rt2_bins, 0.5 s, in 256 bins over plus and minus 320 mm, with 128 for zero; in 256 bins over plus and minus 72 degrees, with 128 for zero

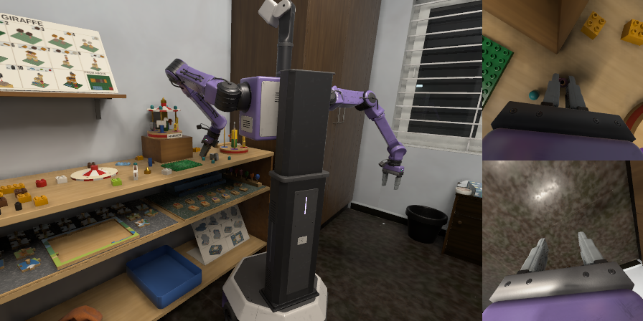R -15 -729 652, 0 0 -100, 100 7 0, 60. L 453 240 802, 33 33 -88, 70 -71 0, 17. Base. Camera -896 618 1120, 88 -40 -24, -41 -91 3

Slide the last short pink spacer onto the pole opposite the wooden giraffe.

0 128 128 128 128 128 128 92 134 120 149 128 128 111 254 128 128 128
